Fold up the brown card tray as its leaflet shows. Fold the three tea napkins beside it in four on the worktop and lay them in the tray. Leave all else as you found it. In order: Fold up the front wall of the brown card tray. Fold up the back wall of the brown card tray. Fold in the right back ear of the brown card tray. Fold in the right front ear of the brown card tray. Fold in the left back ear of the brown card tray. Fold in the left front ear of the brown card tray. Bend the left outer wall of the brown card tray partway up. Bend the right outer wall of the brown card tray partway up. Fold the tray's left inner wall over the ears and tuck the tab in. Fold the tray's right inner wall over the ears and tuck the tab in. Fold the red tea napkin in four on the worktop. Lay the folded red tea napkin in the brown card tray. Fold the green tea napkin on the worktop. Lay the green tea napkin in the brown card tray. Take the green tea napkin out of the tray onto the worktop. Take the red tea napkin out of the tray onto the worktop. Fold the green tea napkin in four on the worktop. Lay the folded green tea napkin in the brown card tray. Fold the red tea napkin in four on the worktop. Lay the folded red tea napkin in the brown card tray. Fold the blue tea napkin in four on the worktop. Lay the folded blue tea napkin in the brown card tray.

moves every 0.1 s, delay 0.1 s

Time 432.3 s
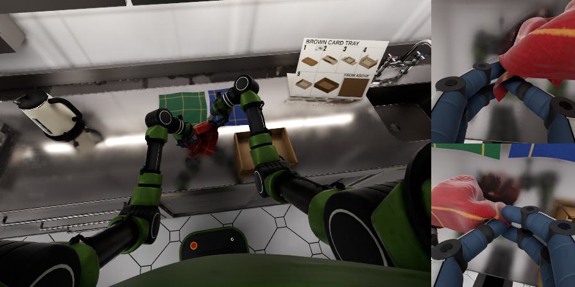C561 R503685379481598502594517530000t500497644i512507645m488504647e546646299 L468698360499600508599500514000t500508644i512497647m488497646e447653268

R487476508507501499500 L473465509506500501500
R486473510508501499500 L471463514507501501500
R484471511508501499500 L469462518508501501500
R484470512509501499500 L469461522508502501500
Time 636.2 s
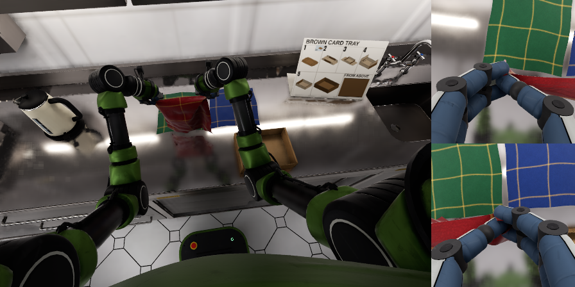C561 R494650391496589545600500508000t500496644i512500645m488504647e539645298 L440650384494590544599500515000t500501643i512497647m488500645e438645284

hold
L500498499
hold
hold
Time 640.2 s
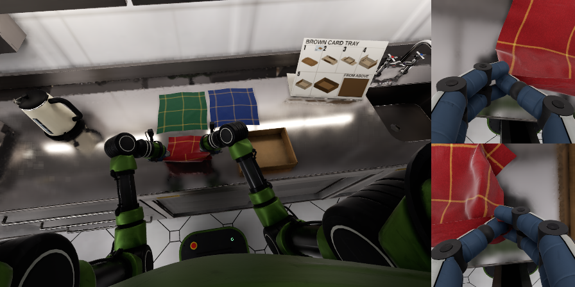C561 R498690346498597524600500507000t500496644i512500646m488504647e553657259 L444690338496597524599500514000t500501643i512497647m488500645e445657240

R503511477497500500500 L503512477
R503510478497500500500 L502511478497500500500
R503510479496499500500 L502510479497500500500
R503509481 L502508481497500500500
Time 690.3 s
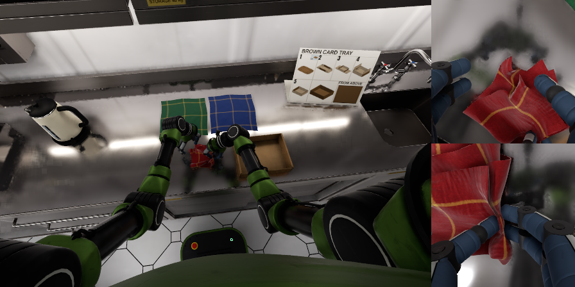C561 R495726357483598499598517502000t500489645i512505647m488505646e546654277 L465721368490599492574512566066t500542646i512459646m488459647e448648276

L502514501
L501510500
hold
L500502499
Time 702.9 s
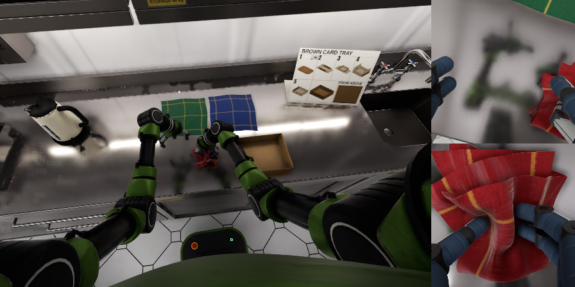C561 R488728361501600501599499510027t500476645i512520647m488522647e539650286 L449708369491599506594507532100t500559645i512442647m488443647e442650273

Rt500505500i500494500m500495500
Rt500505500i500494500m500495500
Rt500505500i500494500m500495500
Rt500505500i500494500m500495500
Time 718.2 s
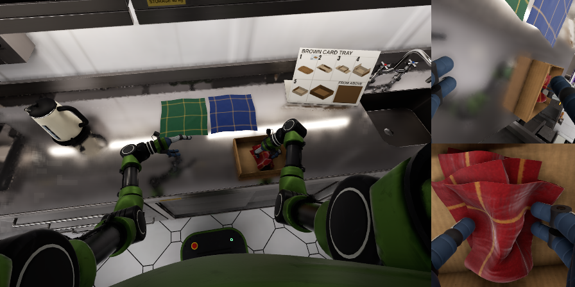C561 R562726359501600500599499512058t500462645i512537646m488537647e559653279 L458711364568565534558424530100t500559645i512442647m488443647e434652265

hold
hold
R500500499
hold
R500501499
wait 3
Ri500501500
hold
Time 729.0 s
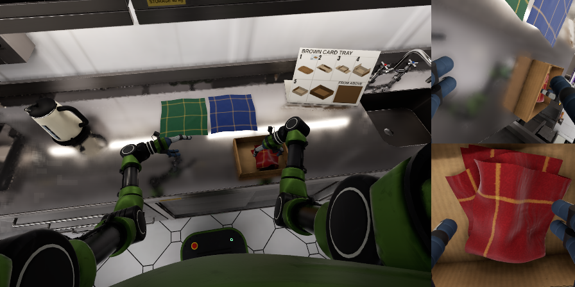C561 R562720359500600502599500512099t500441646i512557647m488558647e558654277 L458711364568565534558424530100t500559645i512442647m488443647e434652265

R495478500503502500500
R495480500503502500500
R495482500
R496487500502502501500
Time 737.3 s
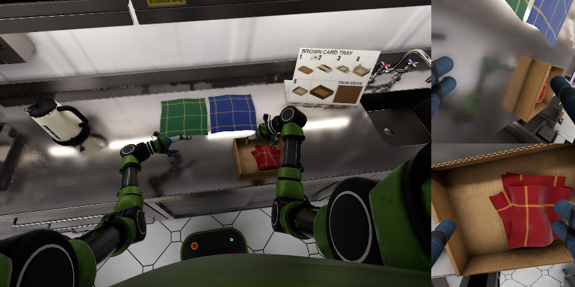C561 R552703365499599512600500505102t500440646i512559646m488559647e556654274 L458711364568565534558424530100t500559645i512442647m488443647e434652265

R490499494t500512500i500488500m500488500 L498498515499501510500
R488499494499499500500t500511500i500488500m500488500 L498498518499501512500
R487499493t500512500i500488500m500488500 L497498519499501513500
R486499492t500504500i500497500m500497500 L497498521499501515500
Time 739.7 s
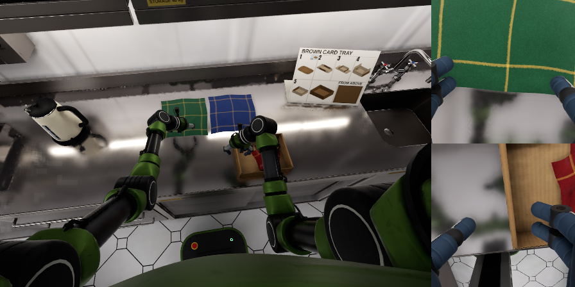C561 R524702352500600508600499508058t500462645i512537647m488537646e551656263 L453720395493590542599504510100t500559645i512442647m488443647e442643287

R500499499500499500500
hold
hold
L500502499
L501505500
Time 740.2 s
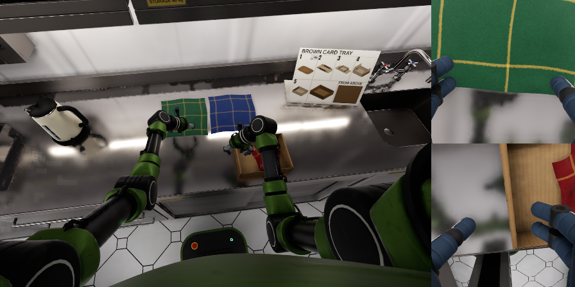C561 R524702352500600508600499509058t500462645i512537647m488537646e551656263 L453720395492590542599504510100t500559645i512442647m488443647e442642287

L501509501
L502511502500499500500
L502513503
L502514502
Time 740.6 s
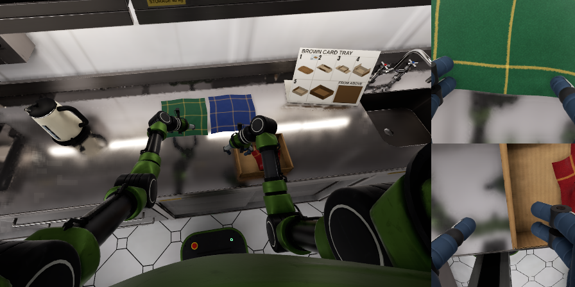C561 R524702352500600508600499509058t500462645i512537647m488537646e551656264 L453722396492590542599504510100t500559645i512442647m488443647e442641289

L502513502500500501500
L501510501500500501500
L501506500
hold
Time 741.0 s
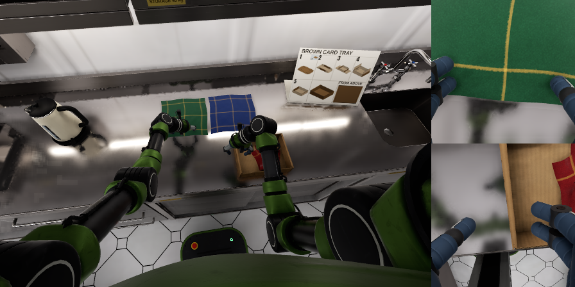C561 R524702352500600508600499509058t500462645i512537647m488537646e551656263 L454727396492591542599504511100t500559645i512442647m488443647e442639293

hold
hold
hold
L500500499
L500501499
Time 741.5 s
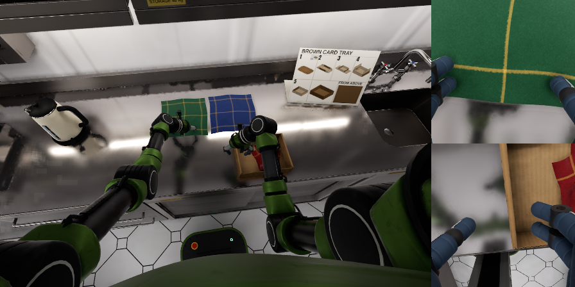C561 R524702352500600508600499509058t500462645i512537647m488537646e551656263 L454727397491591542599505511100t500559645i512442647m488443647e442638294

hold
L500501499
L500501500
L500501500
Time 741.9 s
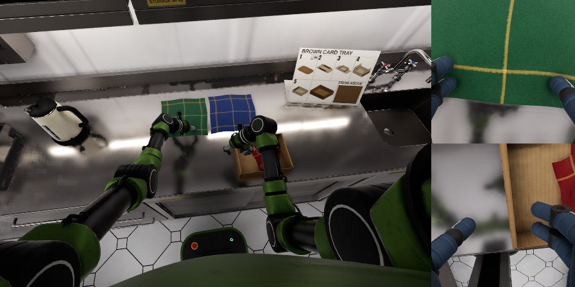C561 R524702352500600508600499509058t500462645i512537647m488537646e551656263 L454728397491591541599505511100t500559645i512442647m488443647e442638294

L499501500
hold
hold
hold
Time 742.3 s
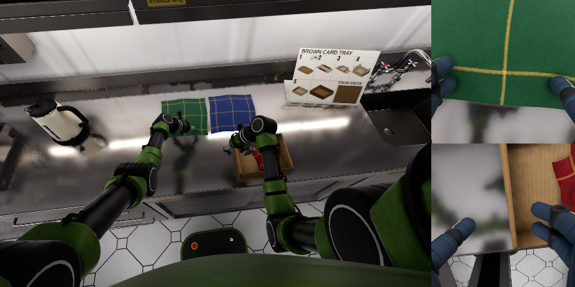C561 R524702352500600508600499509058t500462645i512537647m488537646e551656264 L454728398491591542599505510100t500560645i512442647m488442647e442637296

Lm500499500
Lt500499501
hold
L500501495
L501502489
L502503484
L503504479t500498500
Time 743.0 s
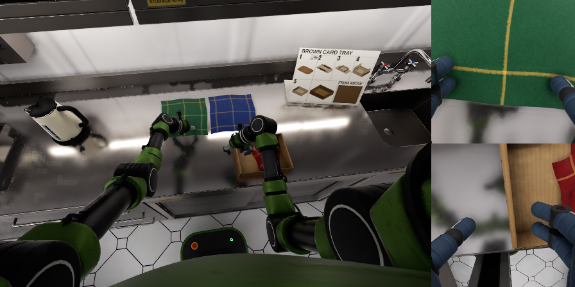C561 R524702352500600508600499509058t500462645i512537647m488537646e551656264 L454728397492590542599504511101t500560646i512442647m488441647e442637295

L504506476m500501500
L504508475499499501500t500498500i500502500m500503500
L504510473t500496501i500505501m500505501
L504511471t500498500i500503500m500503500
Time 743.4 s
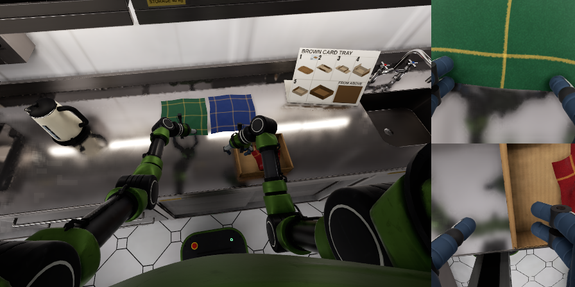C561 R524702352500600508600499509058t500462645i512537647m488537646e551656264 L455728392491590542599504511100t500559646i512442647m488441646e443643287

L505513467
L505514464
L505516461i500501500m500504501
L505517458t500498501
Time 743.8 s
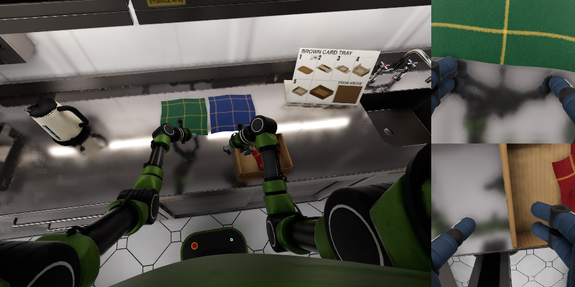C561 R524705354500600508600499508058t500462645i512537647m488537646e551659266 L457731388492590543599504511098t500558645i512445647m488441646e443650281

L506519456497499500500t500500501i500497500m500503501
L506521454
L506522452
L506523450m500504502
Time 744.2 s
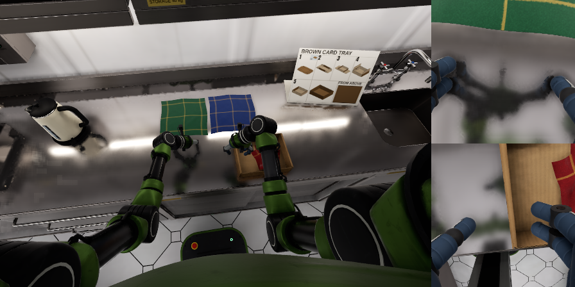C561 R524705354500600508600500508058t500462645i512537647m488537646e551659266 L459731378492589544599504512102t500560645i512444647m488438645e443655270

L506525449496500501500
L506526448m500507502
L506527447496500501500t500493501i500502500m500510502
L506528447t500489502i500505501m500514503
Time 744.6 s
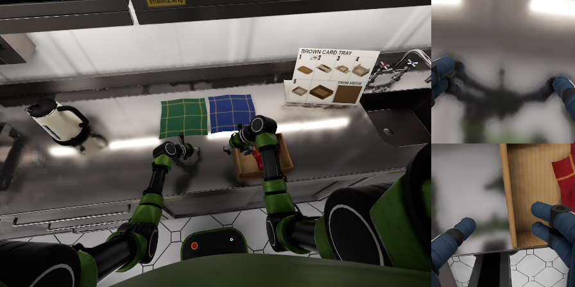C561 R524705354500600508600500508058t500462645i512537647m488537646e551659267 L461731368491589545599503513107t500562645i512443647m488434644e443658258

L506528448495500501500
L505528449t500491502i500502501m500513504
L504529450t500494502i500499500
L504529451t500496501m500511503
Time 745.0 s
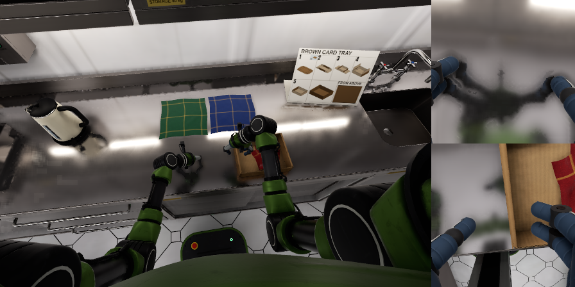C561 R524705355500600508600500508058t500462645i512537647m488537646e551659267 L463732357491589545599503513102t500559645i512447648m488433644e443659246

R499500500 L499500501500500500500t500497501i500498499
L498500507
hold
hold
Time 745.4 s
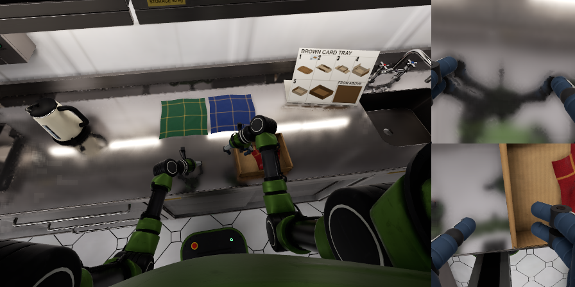C561 R524705354500600508600499508058t500462645i512537647m488537646e551659267 L464731351491589545599503513103t500559645i512445647m488434644e442659242

hold
R491501504 L499495500499500499500t500498500i500502500m500508501
R483503507501500500500 L498488499t500490501i500508501m500514502
R473504512 L495480499498500498500t500478500i500517500m500521501
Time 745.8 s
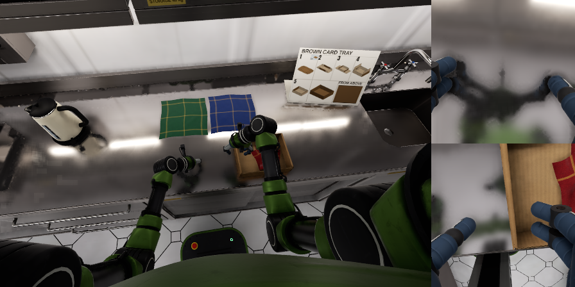C561 R523702352500600507600499509058t500462645i512537647m488537646e551656264 L463728350490589545599503515097t500557646i512445647m488440646e443656239

R467506515502500501500 L491476500497500498500t500467496i500526498m500527499
R463507518 L487478500496499498500t500501499i500499499m500501499
R471506514 L489485500t500504500i500499500m500501500
L493492500t500506501i500499500m500500501
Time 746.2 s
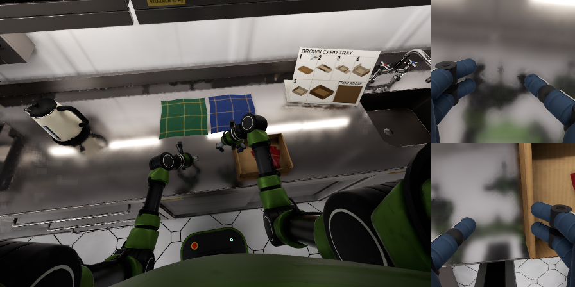C561 R514704357499600509600500509058t500462645i512537647m488537646e549655269 L460722351492590542599502515051t500532645i512464646m488463646e443656239

Lm500504500
hold
hold
hold
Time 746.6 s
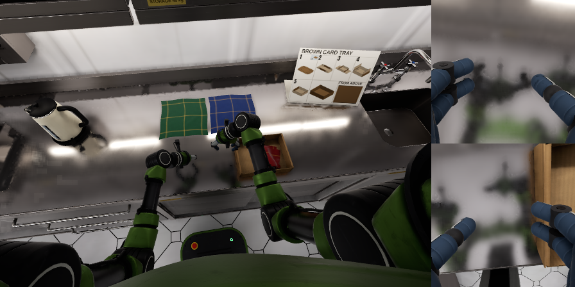C561 R510705359499600509600500509058t500462645i512537647m488537646e549655271 L459720350492591541599501515059t500538645i512462646m488463647e444656239

R500499499 L500499499
Re500503502 Le500504500
Re500506502 Le500507500
Re500510502 Le500510499
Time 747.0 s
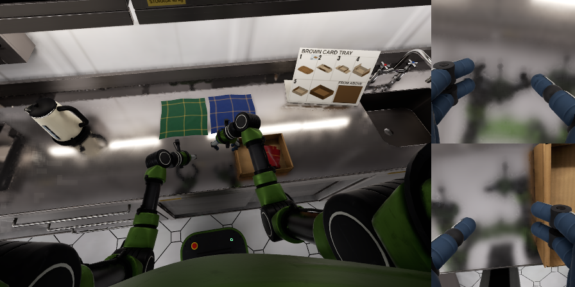C561 R510705359499600509600500509058t500462645i512537647m488537646e548655272 L459720351492591541599501515058t500538646i512463646m488463646e443656239

Re499512502 Le500513499
Re499515503 Le500515499
Re499517504 Le500518500
Re499520504 Le500521500
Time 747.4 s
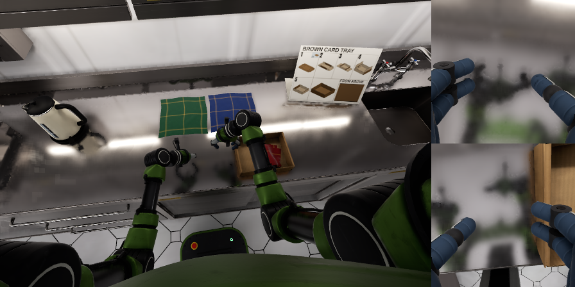C561 R513700358499600509600500508058t500462645i512537647m488537646e550654270 L461715350493591541599502514058t500538646i512463646m488463646e445655239

R500499499e499522505 L500499499e500523500
Re499524506 Le500525500
Re498525507 Le500527501
Re498526508 Le500528502
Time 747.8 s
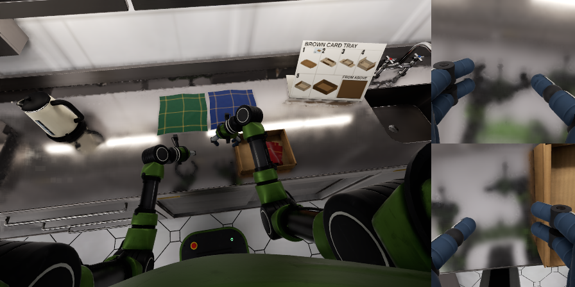C561 R514696359499600509600500509058t500462645i512537647m488537646e552656272 L463711351493591541599501515058t500538646i512463646m488463646e447658239

Re498527508 Le500529503
R501499499e498527509 Le500529504
Re498527510 Le500529504
Re497526511 Le500529505
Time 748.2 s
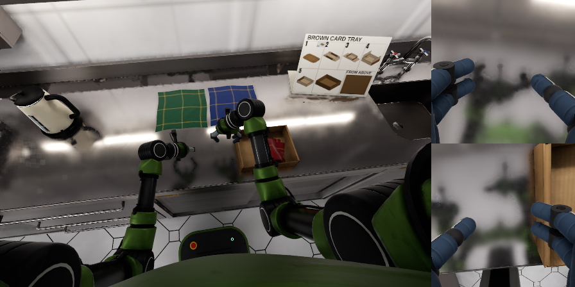C561 R512685358499600509600500508058t500462645i512537647m488537646e549654273 L461700350493591541599502514058t500538646i512463646m488463646e444656239

R500499499e497526511 Le500529506
Re497526512 Le500529507
Re497526513 Le500529507
Re497526513 Le500529508
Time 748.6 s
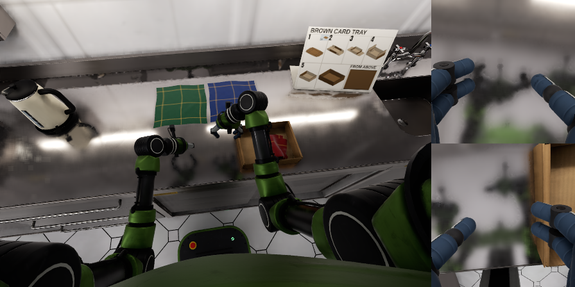C561 R510678357499600509600500508058t500462645i512537647m488537646e546655275 L459693350493591541599501514058t500538646i512463646m488463646e442658239

Re497525514 Le500529509
R500500499e497525514 Le500529510
Re496525515 Le500529510
Re496524515 Le500528511
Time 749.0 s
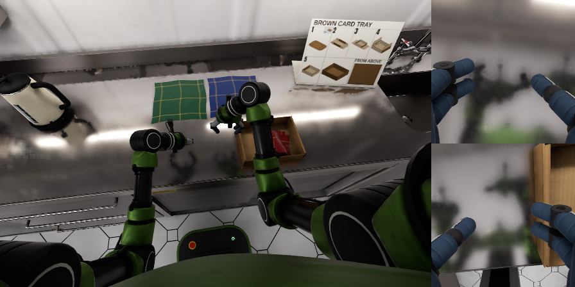C561 R512667355499600509600500508058t500462645i512537647m488537646e547653277 L460682348493591541599502514058t500538646i512463646m488463646e444656239

R500500499e497521514 Le500524510
Re497517512 Le500520510
Re498513510 L501500499e500516508
Re498511508 Le500513507
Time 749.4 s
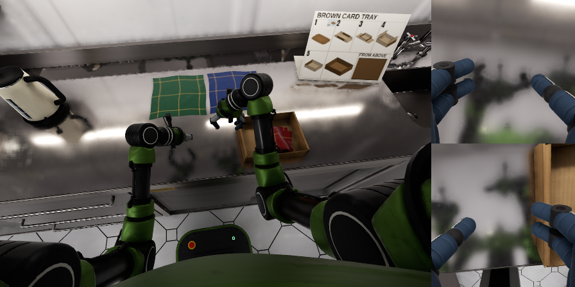C561 R510658352499600509600500508058t500462645i512537647m488537646e544650278 L459673344493591541599502514058t500538646i512463646m488463646e442655239

hold
Re499506505 L500500499e500508505
hold
hold
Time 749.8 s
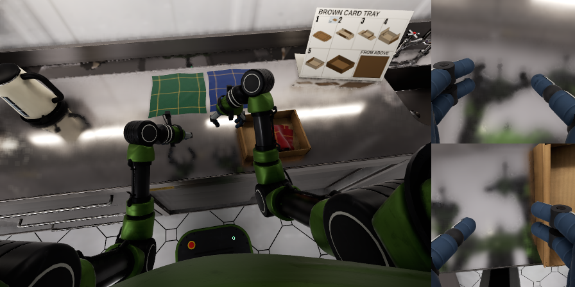C561 R507657353499600509600500508058t500462645i512537647m488537646e541652281 L456672345493591541599502514058t500538646i512463646m488463646e440658242

R500500499
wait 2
R494502503501500500500 L492499501499500500500
R487504507 L485499503
R481506512502500500500 L477498505498500499500
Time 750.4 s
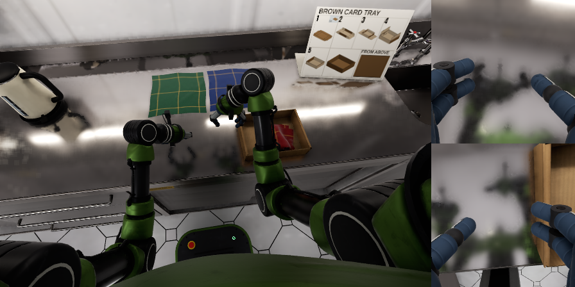C561 R507657353499600509600500508058t500462645i512537647m488537646e541652282 L456672345493591541599502514058t500538646i512463646m488463646e440658242

R478507514503500500500 L474498505497499499500
R476508516504501500500 L471497506497499499500
R474508517 L470496506497499499500
R472508519503500500500 L468496506497499499500
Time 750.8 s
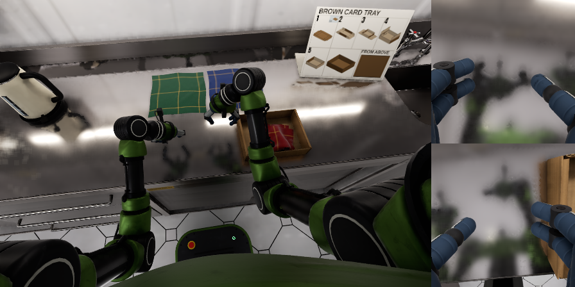C561 R501659358499599512600500508058t500462645i512537647m488537646e539651283 L449671347493592538599501515058t500538646i512463646m488463646e439657246

R469508521503500500500 L467496507496499499500
R466509524 L466496508496499499500
R463510526 L465496508496500499500
R460510530 L465497507496500499500
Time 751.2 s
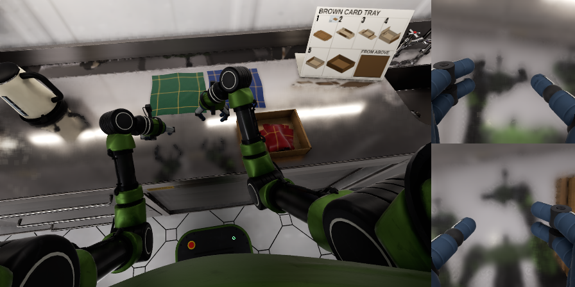C561 R492662365500599514600499508058t500462645i512537647m488537646e535649287 L438670350494594535599500516058t500538646i512463646m488463646e436656251

R456509533 L465497507497499499500
R453509537 L466498506497499500500
R451508539499499500500 L467499507497499500500
R451508540 L469499506497499500500
